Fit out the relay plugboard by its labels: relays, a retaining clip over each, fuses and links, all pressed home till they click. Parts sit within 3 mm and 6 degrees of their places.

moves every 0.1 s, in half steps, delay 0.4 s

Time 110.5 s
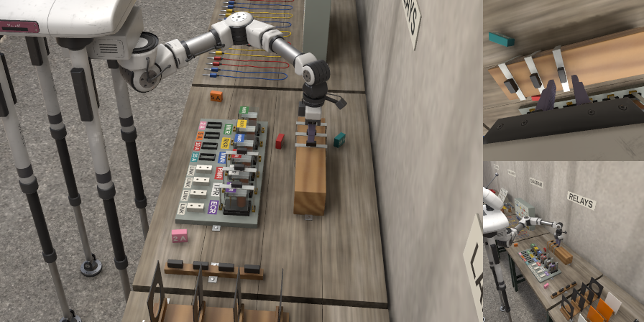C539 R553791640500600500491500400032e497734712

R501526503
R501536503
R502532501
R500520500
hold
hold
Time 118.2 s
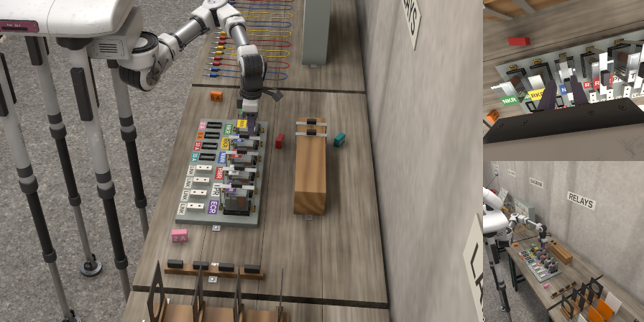C539 R506790649500600500491500400028e478729735

R615494515501500498500
R604504513
R584516511
R554528507
R528530503501500498500
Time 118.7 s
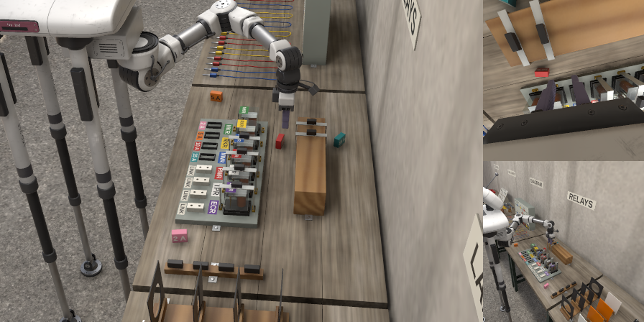C539 R536786653499600499491499400032e485730728

R511520502
R503508499
hold
hold
hold
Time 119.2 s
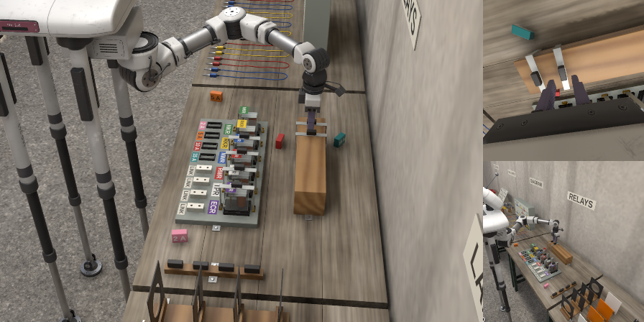C539 R554790656500600500491500400032e491734721

R500514500
R499526497
R499536497
R501532498
R500520500
hold
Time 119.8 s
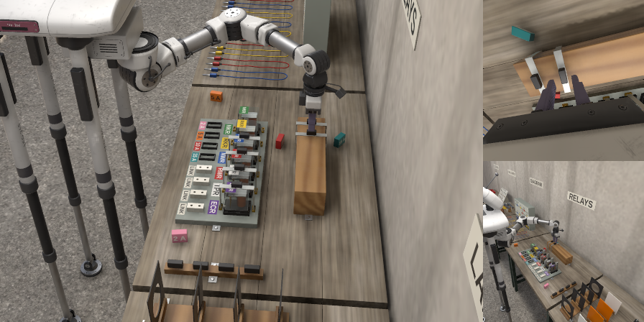C539 R554791656500600500492500400032e491735721

hold
R500500500500500500468
hold
R500502500
hold
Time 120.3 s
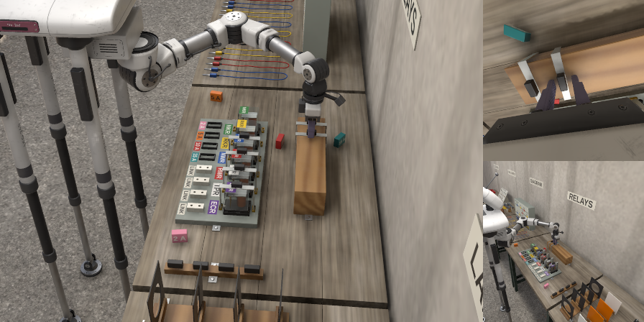C539 R554798655500600500492500400032e492738721

hold
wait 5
R500484500
R500462500
R502434501
R502414501
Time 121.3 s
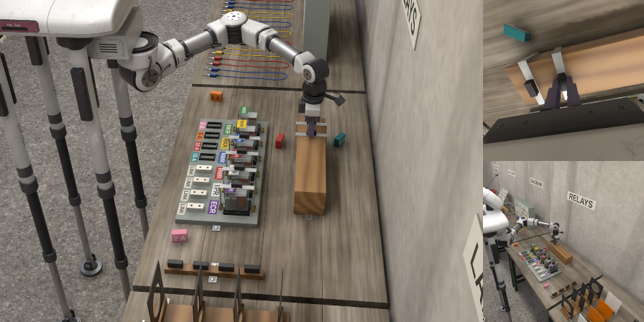C539 R554798655500600500492500400013e492738721

R502398501
R495392501
R473402507
R445422514
R415454521
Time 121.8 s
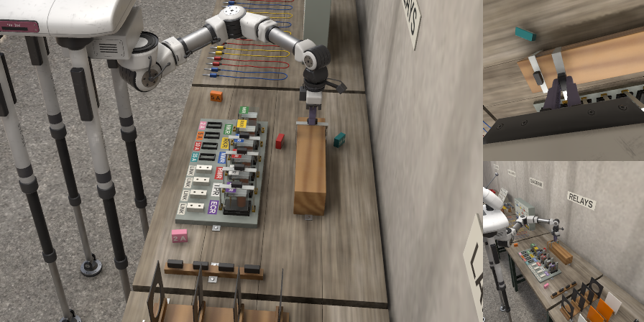C539 R554784656500600500491500400013e491732721

R397478527
R388494528e433486565
R386498527e431488561
R386500527e427492559
R388502528
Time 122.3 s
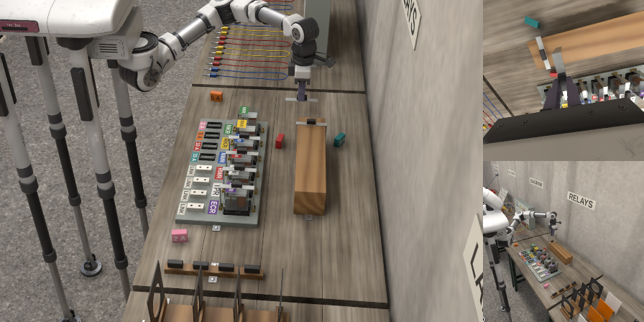C539 R542765658501600500491500400013e485721725

R390510528
R399526526499500502500
R428562515
R463592508
R488602500
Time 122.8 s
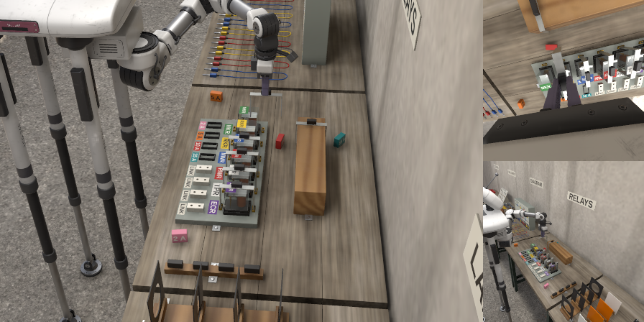C539 R514765665501600500491500400013e467719740

R496590500
R498564499
R500542500
R501522498
hold
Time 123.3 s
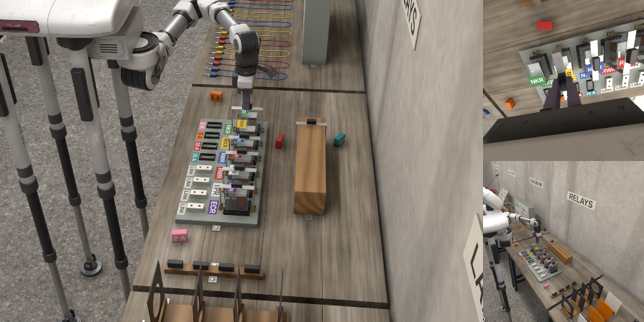C539 R502783668500600500491500400013e459727748

hold
hold
hold
R499504502
R498510503
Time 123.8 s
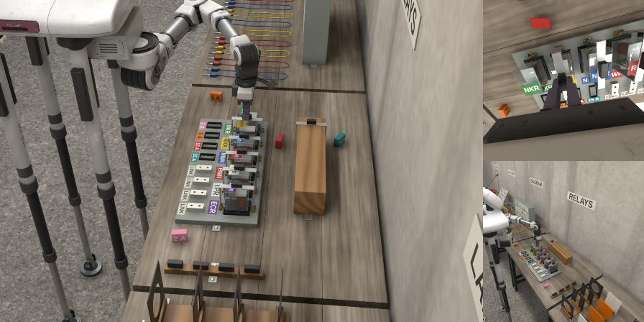C539 R502791668500600500491500400013e460732748

R498516503
R499520502e500504500
R498524499e502506501
R498526499e502508501
R500526500e501508503
R499530502e502512501
R499532502
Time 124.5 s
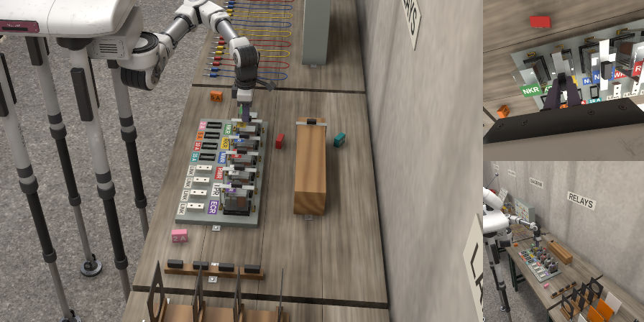C539 R501794669500600500491500400013e459733749

R499530502
R499516502
R499502502
R499498502
R499496502
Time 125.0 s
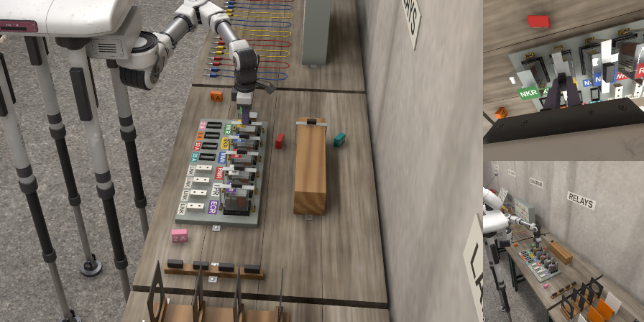C539 R501796668501600500492500400013e460733749

hold
hold
hold
R499496502499500502515
hold
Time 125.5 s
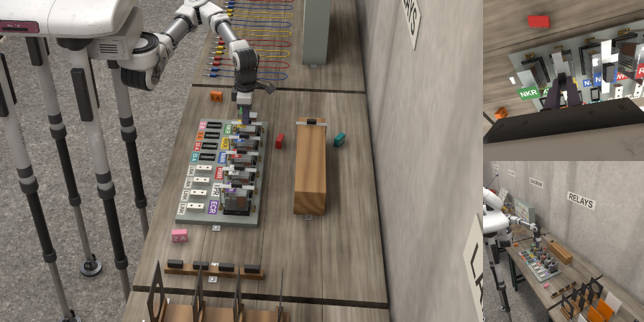C539 R501796668501600500492500400013e459733749

hold
R499498502
hold
hold
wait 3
R509484501
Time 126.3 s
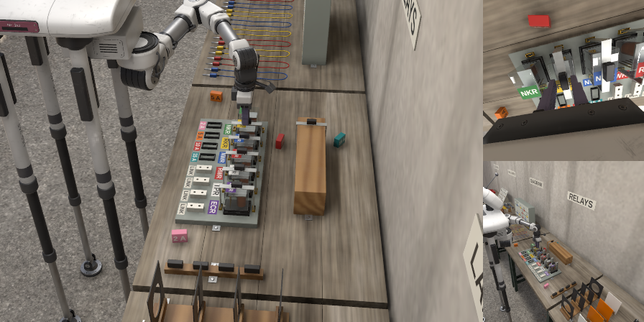C539 R501795669500600500492500400028e459733749

R521468501500500500504
R546464502
R572470501
R597480502
R609488505
R615492506
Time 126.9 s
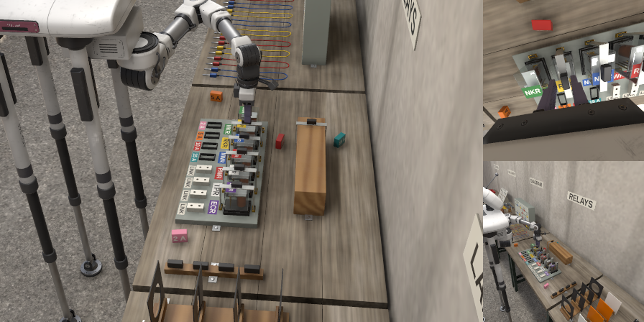C539 R504791669500600499492499400028e459732749

R616492504503500499500
R617492503
R615494503
R602504505
R584516504
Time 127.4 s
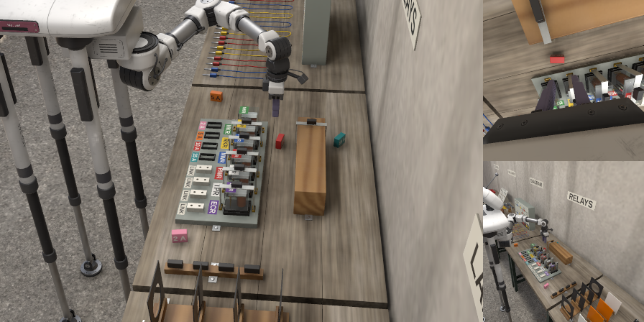C539 R529787670500600499491499400032e470731742

R553528501
R528530500
R509520501
hold
R500502500
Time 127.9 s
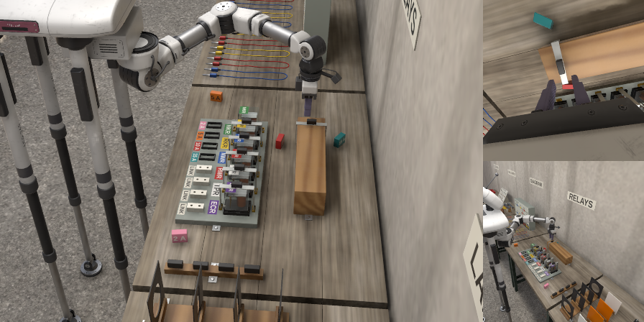C539 R553787671499600500491500400032e484733730

hold
hold
hold
R500514500
R500528500
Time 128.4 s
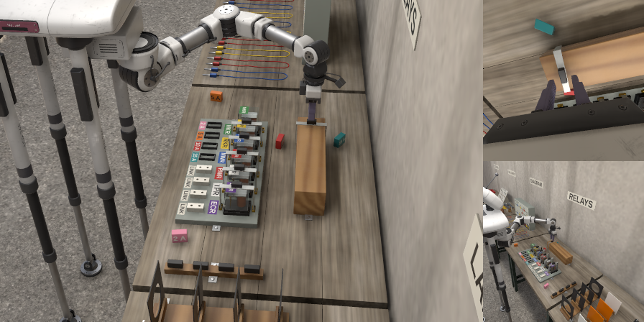C539 R555791671500600500491500400032e486735728

R500536500
R500532500
R500520500
hold
hold
R500500500500500500468
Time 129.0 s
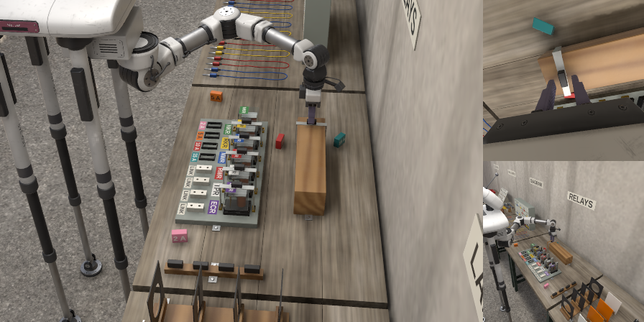C539 R555795671500600500491500400032e486737729

hold
R500502500
hold
hold
hold
hold
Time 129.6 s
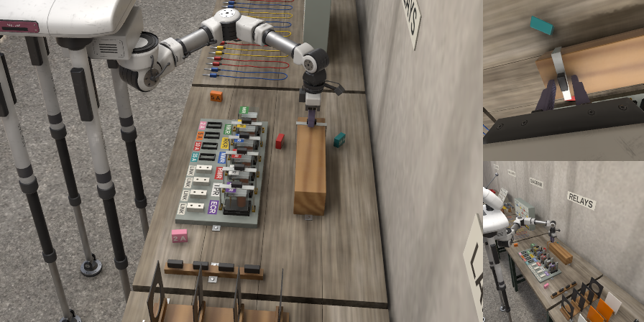C539 R555798671500600500491500400025e486738729

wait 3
R500482500
R502460501
R502432501
R500414500
R500396500
R496388502
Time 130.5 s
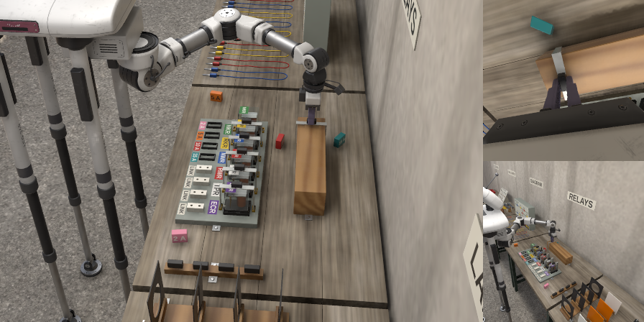C539 R555796671500600500491500400013e486738729

R473398510
R447416519
R417450530
R397476536
R386496539
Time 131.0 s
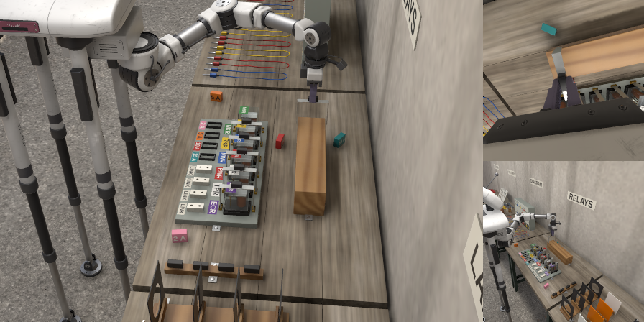C539 R555772671500600500491500400013e485728727

R386498539499500502500
R386500539
R387502537
R390512537e402510551
R399530533
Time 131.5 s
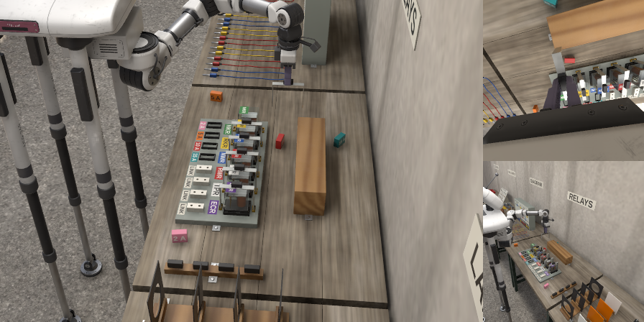C539 R532763679501600501491501400013e470721739

R430566523499500502500
R466596510
R492604502
R498592499
R498568499
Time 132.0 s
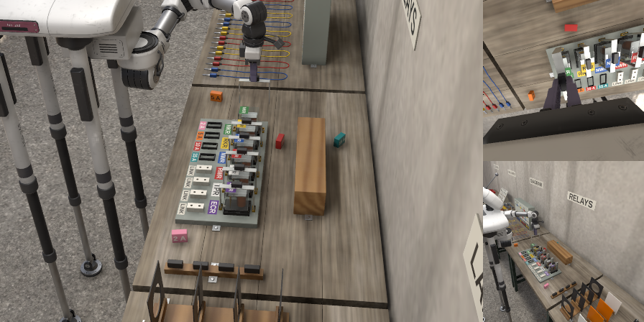C539 R505767687500600501491501400013e446723752

R498546499
R500522500
hold
R500500500
hold
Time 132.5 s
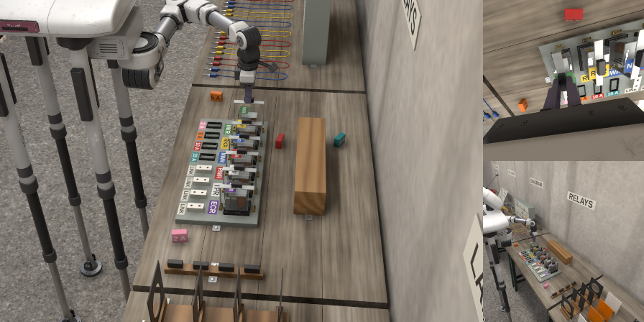C539 R503789688500600500491500400013e443735756

hold
R500506500
R497514501
R497518501
R499518502
R500522500
R500528500
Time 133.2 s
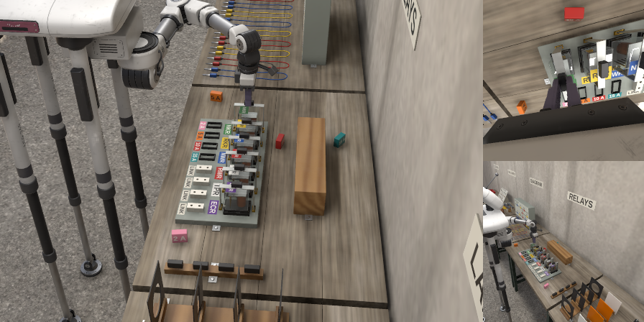C539 R503791688500600500491500400013e443737756

R500528500
R500532500
hold
R500530500
R500516500
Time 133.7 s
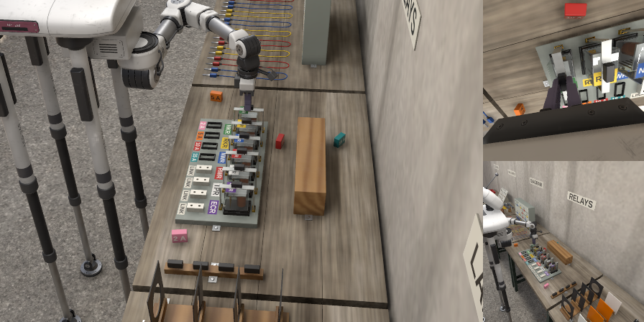C539 R503796688500600500491500400013e443739756

R499502502
R499498502
hold
R500496500
hold
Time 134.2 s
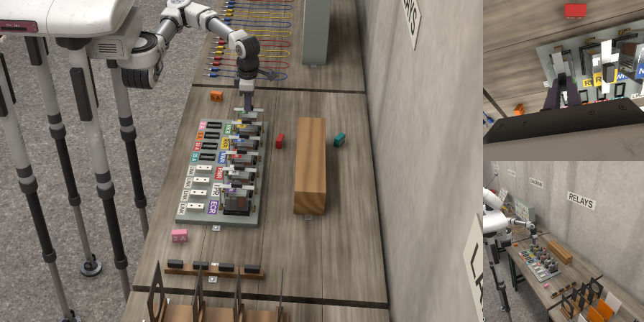C539 R503796688500600500491500400013e443739756

hold
R499498502499500502515
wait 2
R500500500
hold
R501502498500500500500
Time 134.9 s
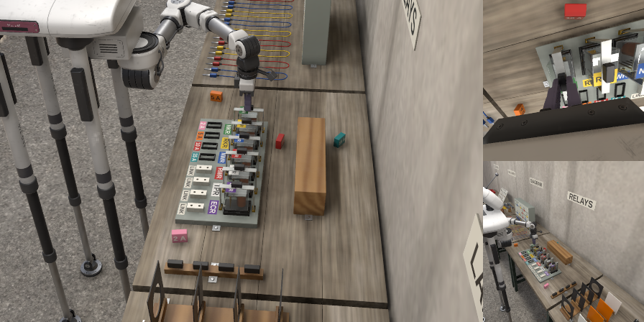C539 R503796688500600500491500400013e443739756

R500500500
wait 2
R507484500500498500500
R518470497500494500512
R545468492500484500500
R569480485500474500500
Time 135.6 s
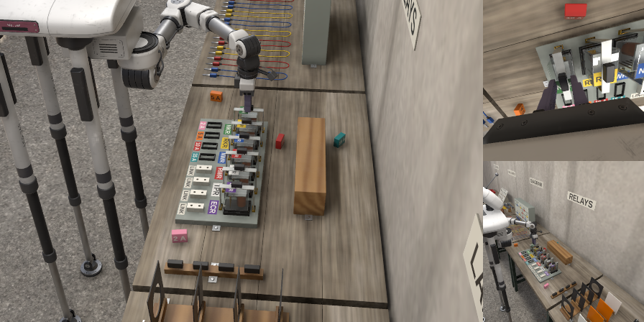C539 R503796688500600500492500400028e443739756

R592494483500466500500
R603506480500462500500
R607512480500462500500
R608512479501460498500
R608514479501460498500
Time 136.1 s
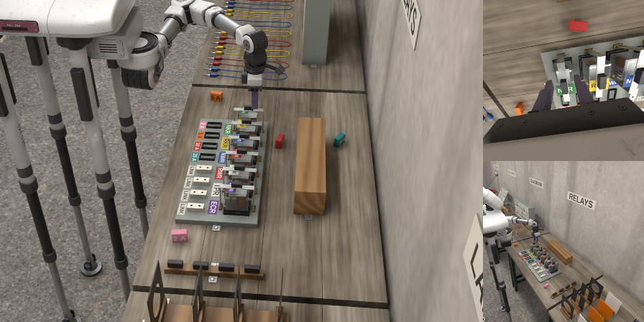C539 R511790687500600500501500400040e449736754

R608514479500460500500
R607514480500462500500
R607514480501460498500
R608514479503460499500
R608516479503460499500
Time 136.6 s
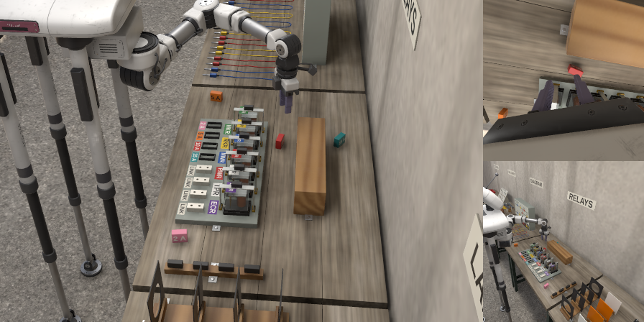C539 R537792682500600500534500406040e470735743

R607524480501462498500
R599534482501464498500
R573554488501474498500
R545566492501484498500
R520562498
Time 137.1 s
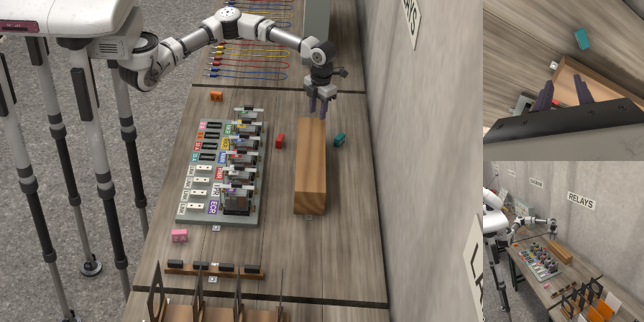C539 R564795677499600500564501423040e488737726

R507544500
R500524500
hold
hold
hold
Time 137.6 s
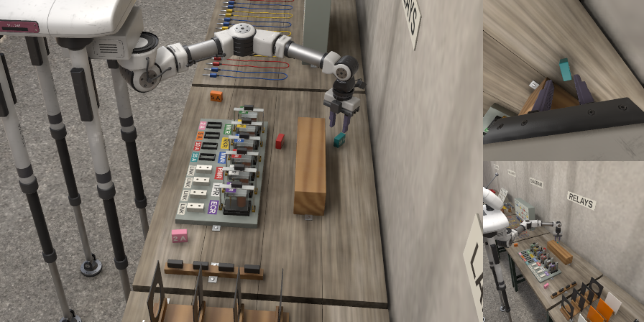C539 R580807674499600500578501437040e498745712

hold
R509512501
R516524500
R514534499
R504534500
R500528500
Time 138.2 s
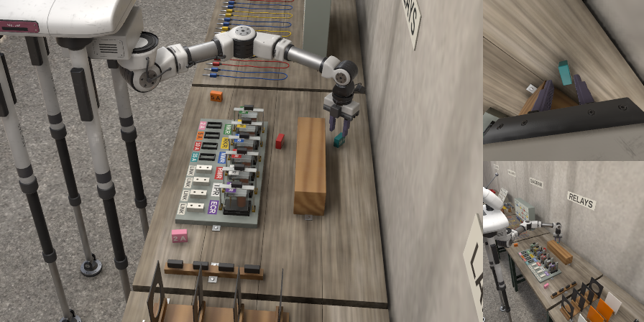C539 R580810674500600500578500437040e498746712

R500522500
hold
hold
hold
R499500502500500500460
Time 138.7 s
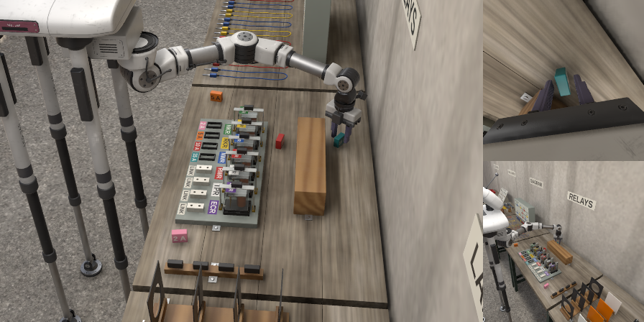C539 R582817674500600500578500437040e499750710

hold
hold
hold
hold
hold
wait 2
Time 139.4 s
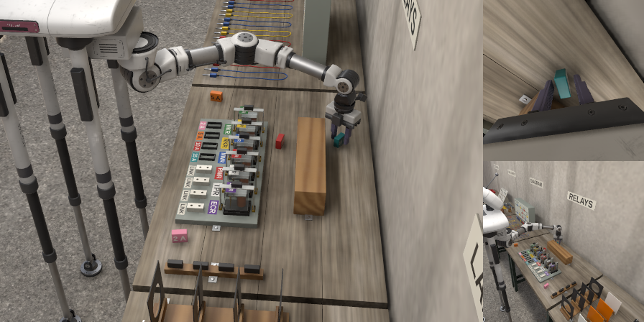C539 R582819674500600500578500437036e499751710

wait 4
R500484500
R498464499
R494436499500502500500
R485420498500506500500
R473406498500510500500
R460404497500514500500
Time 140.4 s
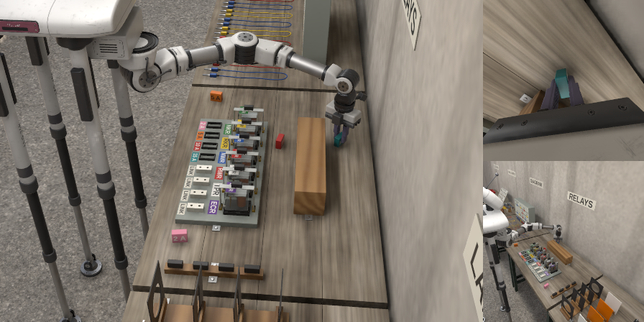C539 R582817674500600500578500437019e499750710

R439414494499520502500
R421432492499528502500
R403456491499534502500
R394474490499536502500
R391484488499536502500
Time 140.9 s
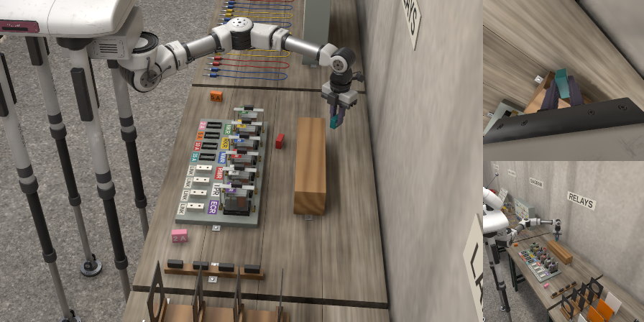C539 R576796673501600500572500431019e496740715

R391486488499538502500
R389486487499538502500
R388488489499538502500
R389488487497538501500
R389486487497540501500
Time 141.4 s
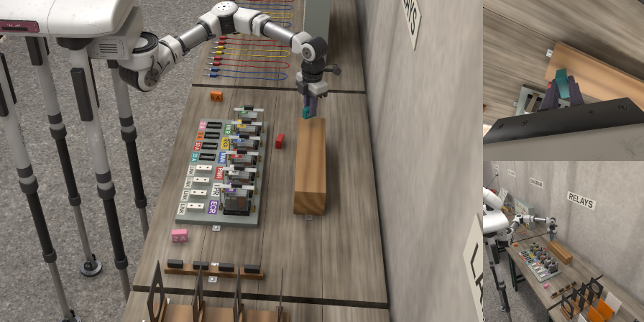C539 R551787671501600500549500413019e484732729

R389488487499540502500
R391488488499538502500
R401492490499534502500
R415494491499530502500
R437496493499522502500
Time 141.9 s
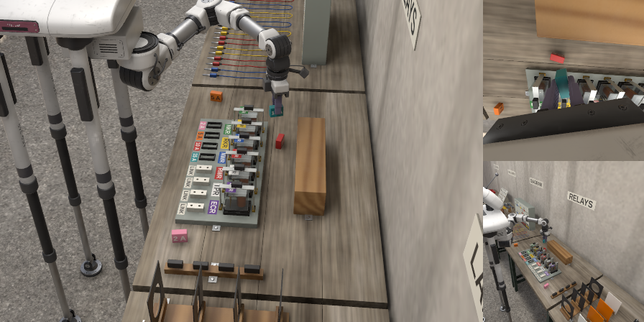C539 R523784668501600500518500402019e471730741

R456498495500514500500
R479500497500508500500
R492500498
hold
hold
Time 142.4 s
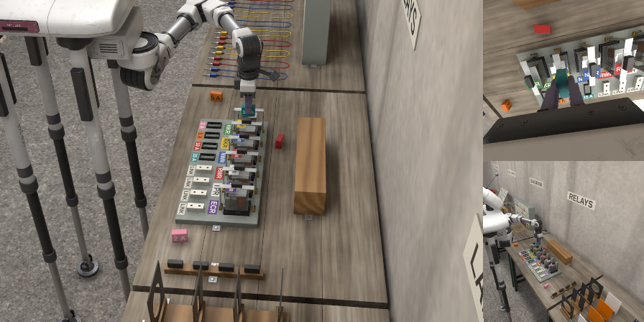C539 R503782665500600500493500400019e463730746

B497498500
B487492500
B473484500
B460475500
B452470500
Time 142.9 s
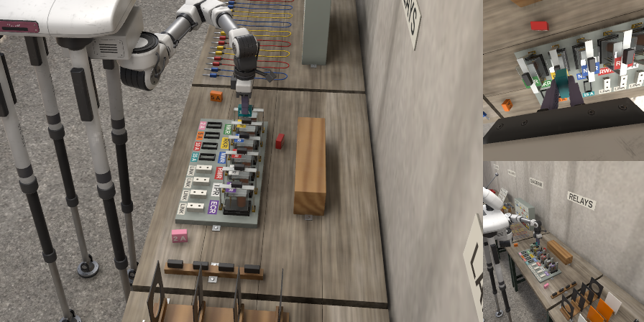C539 R501782665500600500491500400019e462731747

B449468500
B452471500
B461476500
B474484500
B488493500
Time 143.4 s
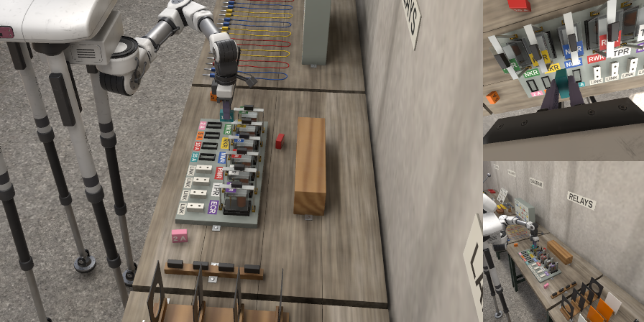C539 R483782656500600500491500400019e447731739

hold
hold
hold
hold
hold
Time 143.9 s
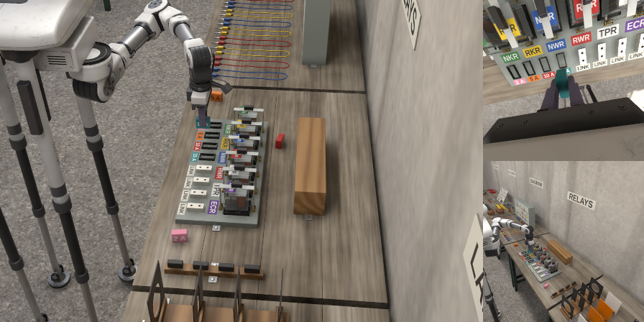C539 R468782648501600500491500400019e429731730

hold
R500496500
R499498502
R501524503
R501556503
R501580503
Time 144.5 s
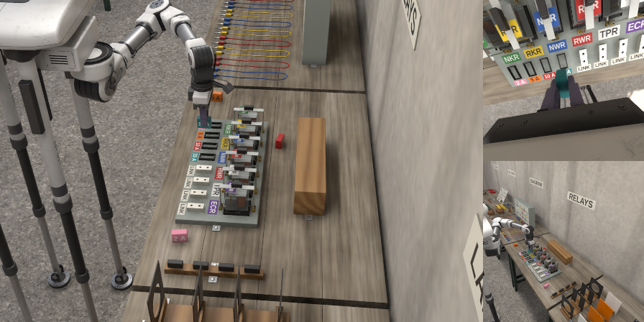C539 R469783649500600500491500400019e430731731

R499588502500498500500
R499584502
R498572499
R500552500
R498534499
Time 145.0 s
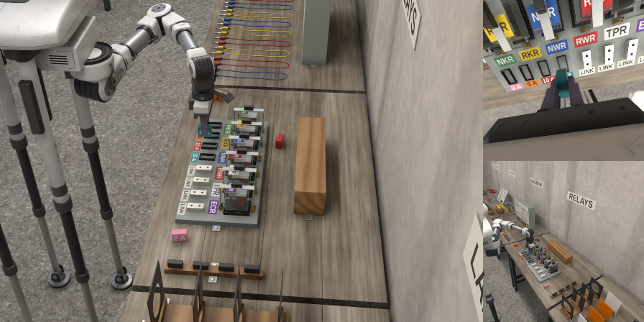C539 R469794650500600500491500400019e430735731

R499516502
R500506500
hold
hold
hold
